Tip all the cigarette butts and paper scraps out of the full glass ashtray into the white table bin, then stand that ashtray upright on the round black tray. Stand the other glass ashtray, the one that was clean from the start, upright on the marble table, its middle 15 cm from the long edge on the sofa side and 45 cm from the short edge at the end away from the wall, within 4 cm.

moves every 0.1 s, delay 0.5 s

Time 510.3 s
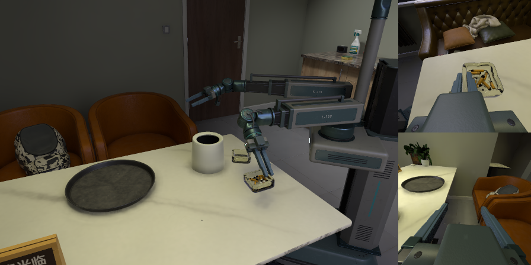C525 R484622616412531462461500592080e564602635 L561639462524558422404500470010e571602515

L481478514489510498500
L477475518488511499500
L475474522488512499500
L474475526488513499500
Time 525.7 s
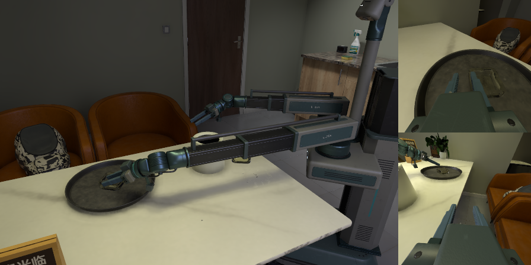C525 R491645597423534446443500582036e565623629 L409651472413544522519490598028e487623469

R532504459502483498500 L525494454499499502500
R534504462502483499500 L526495454499499502500
R535504464502483499500 L527495455499499502500
R536504466502483499500 L528494456499499502500
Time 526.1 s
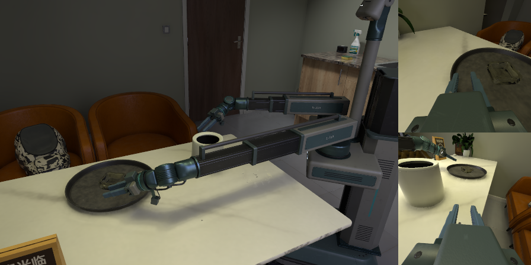C525 R502647576439538430425500566028e565623620 L417649451411541520518492598028e495623452

R537504467502484499500 L530494457499499502500
R536504471502484499500 L532494457499499502500
R534503476502485500500 L532494458499499502500
R526502483502489500500 L533495459499499502500
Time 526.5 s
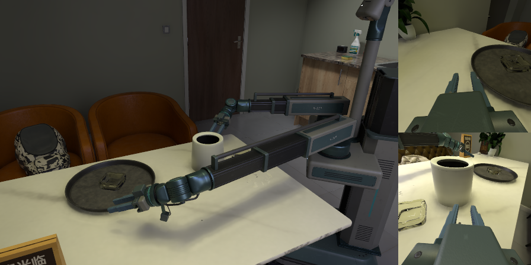C525 R516649559459541419410500545028e567623611 L428648430410539518517494598028e505623435

R518501490501493500500 L535494460499499502500
R509500495501496499500 L536494461498499502500
L536494462498499502500
R500499501500500500500 L536495465499499502500
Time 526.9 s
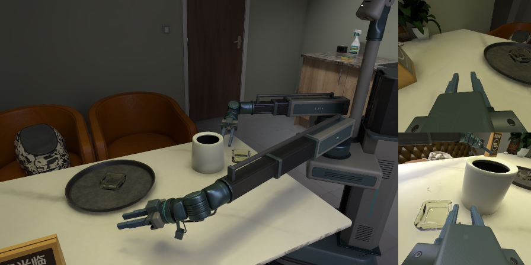C525 R532652545481545413402500522028e569623603 L441646411408536516516496599028e517623419

R501498501 L534495469499499501500
L526495477499499501500
L517496486
L509497493
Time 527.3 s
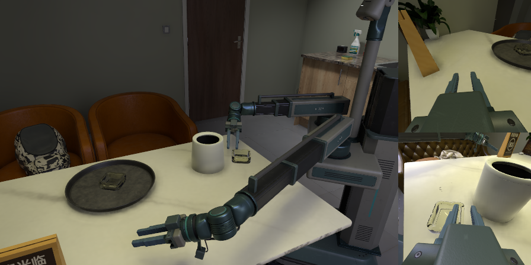C525 R538653541489547412401500512028e570623599 L456645393407534514514498599028e531623404

hold
hold
hold
hold
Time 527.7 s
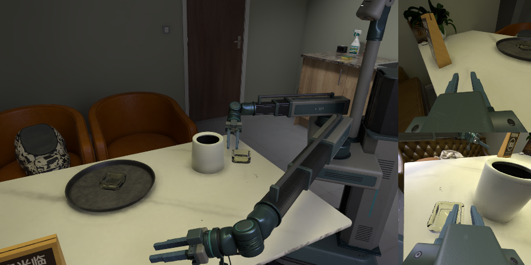C525 R538653541489547412401500512028e570623599 L469644381406532512513500599028e543623394

hold
hold
L500497502
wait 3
R501501499501499500500
R502504497503498500500
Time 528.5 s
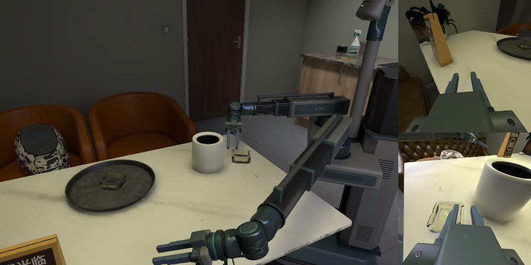C525 R538653541489547412401500513028e570623599 L470644380406532512513500599028e545623392

R502507496504498500500
R502509497505499500500
R501511498507499499500
R501512499507500499500
R501510500506500500500
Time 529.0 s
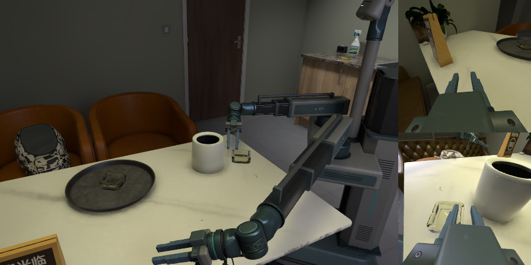C525 R538653540489547412401500512028e570623599 L470644380406532512513500599028e545623392

R501506501504500500500
R501503501
R501500500501500500500
R501499500
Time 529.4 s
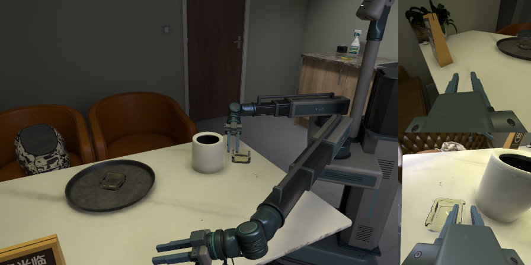C525 R539657539492554416400500510028e569623595 L470644380406532512513500599028e545623392

R500499501500500500472
hold
hold
hold
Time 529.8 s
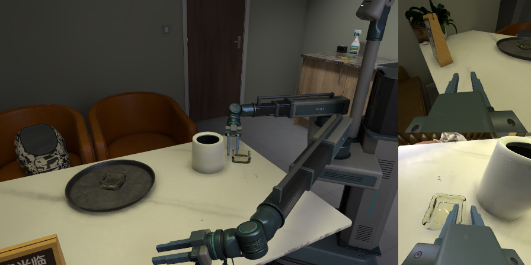C525 R539661539492560420400500510028e569623594 L470644380406532512513500599028e545623392

hold
hold
R501499500
hold
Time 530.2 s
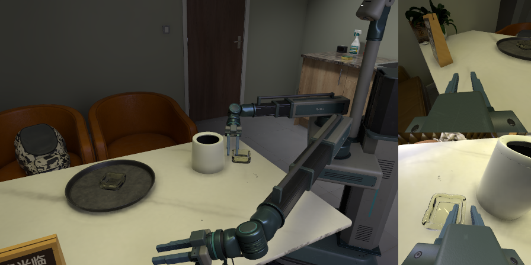C525 R539661539492560420400500510028e568623593 L470644380406532512513500599028e545623392

R501498500
R501494501497500501500
R501489502495500502500
R501483503492500502500
R501479503490500501500
R502481503491500500500
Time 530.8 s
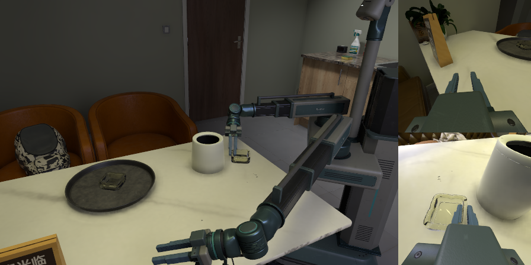C525 R539661539492560420401501510011e568623593 L470644380406532512513500599028e545623392

R502486502493499500500
R501490502
R500495501498500500500
hold
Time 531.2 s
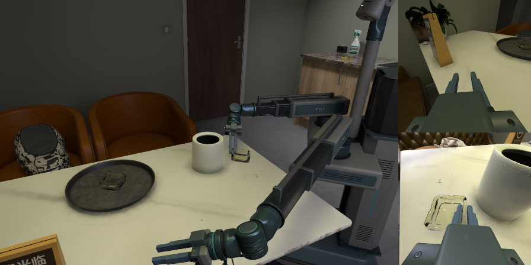C525 R539657539491554416401499510010e569623596 L470644380406532512513500599028e545623392

hold
R503498493
R504498483500500499500
R505498469500501499500
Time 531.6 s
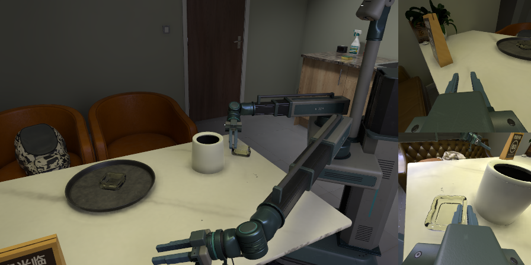C525 R539652540491545411400500509010e569623599 L470644380406532512513500599028e545623392

R505498457500501499500
R504498450500502498500
R503499448500503498500
R502499448500504499500
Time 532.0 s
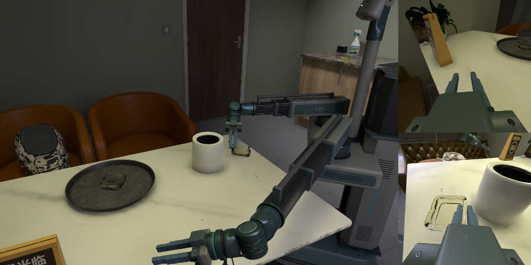C525 R539652539491545411400499510010e570623598 L470644380406532512513500599028e545623392

R501498448500504499500
R500498447500504498500
R499498447500505498500
R496498447500506498500
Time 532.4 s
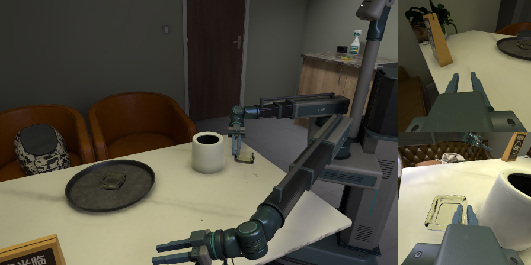C525 R541652521490545411401501512010e571623583 L470644380406532512513500599028e545623392

R494498448500507498500
R491498448500508498500
R489498449500509498500
R485498450500510498500
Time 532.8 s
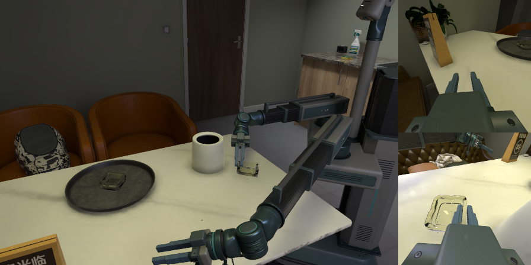C525 R541652497485546412402502518010e573623563 L470644380406532512513500599028e545623392

R481498451499511498500
R477498453499512498500
R473498455500512498500
R469498457500513499500
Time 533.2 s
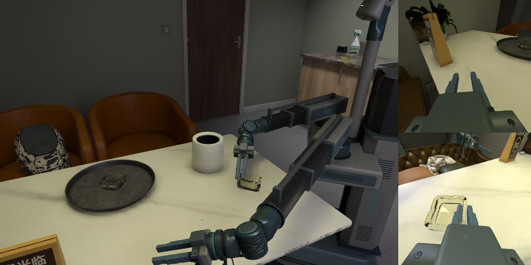C525 R538653474477546414404505528010e573623542 L470644380406532512513500599028e545623392

R466498460499514499500
R463499465499514498500
R462501471500513498500 L501497501500500501500
R468505480502510497500
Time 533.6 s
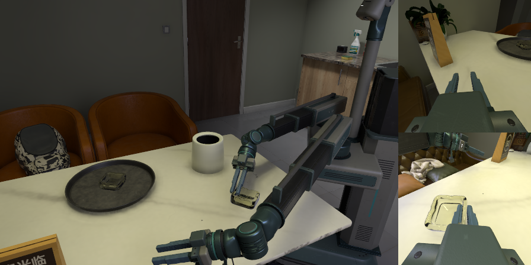C525 R530653452464547419410507544010e571623519 L470644380406532512513500599028e545623392

R477509487504507495500
R488511495505504494500
R497510499505501494500 L501496500
R500506501504500496500
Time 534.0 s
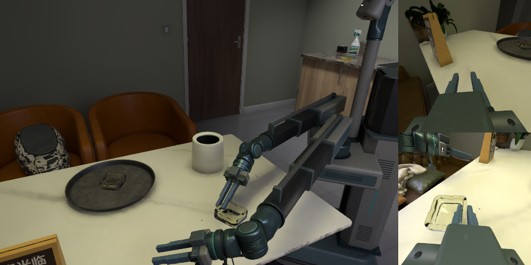C525 R515654433449548429422508561010e564623497 L470644380406533512513500599028e545623392

R500502501502500498500
hold
hold
R501497501
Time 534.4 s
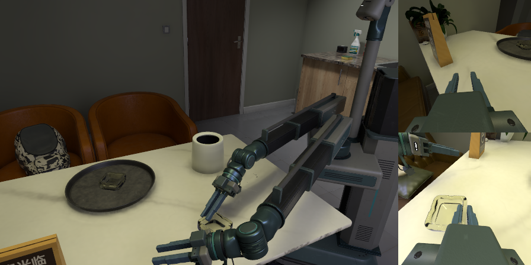C525 R504658426445555438430509571010e556623485 L470644380406532512513500599028e545623393

hold
hold
hold
R501498500500500500518
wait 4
R500497501
hold
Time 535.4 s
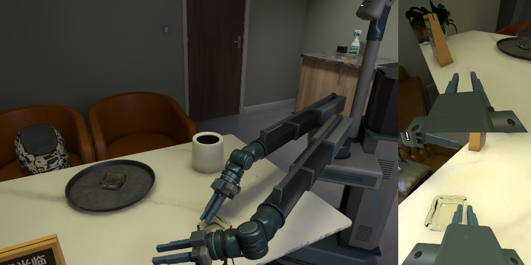C525 R504661426447559440430509571010e554623483 L470644380406532512513500599028e545623392

R500495501499500501500
R501491500497500502500
R502485501495500505500
R503478503493500508540
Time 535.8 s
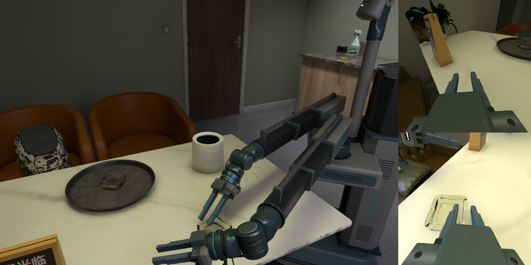C525 R504661426447560440430509571028e554623483 L470644380406532512513500599028e545623392

R509476509492499509540
R515477515493499508540
R521480522495498508540
R527483526497498508540
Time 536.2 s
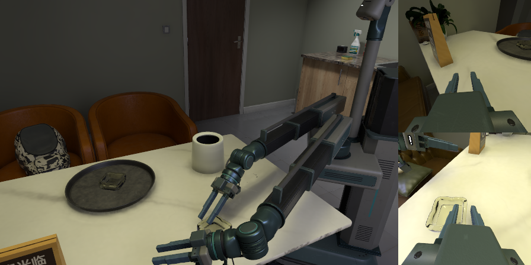C525 R504659426445556438430509571028e555623484 L470644380406532512513500599028e545623392

R529484528498498508527
R528485527498498507500
R521488522499499506500
R514491514499500504500
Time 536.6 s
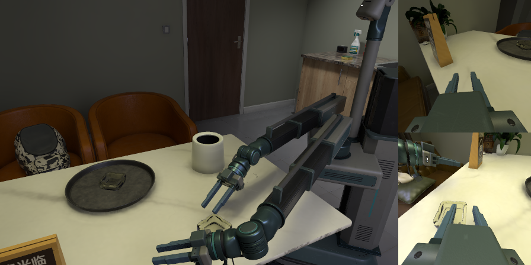C525 R508650431440543432428508569045e562623491 L470644380406532512513500599028e545623392

R507495507
hold
hold
R501498500
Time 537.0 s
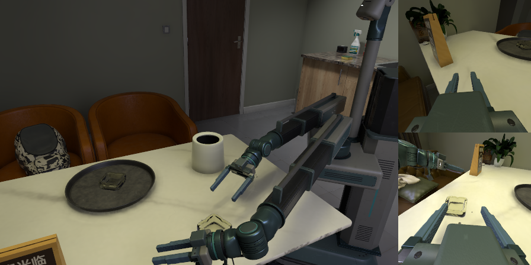C525 R520644443438534429425502566080e575623505 L470644380406532512513500599028e545623392

hold
hold
hold
hold
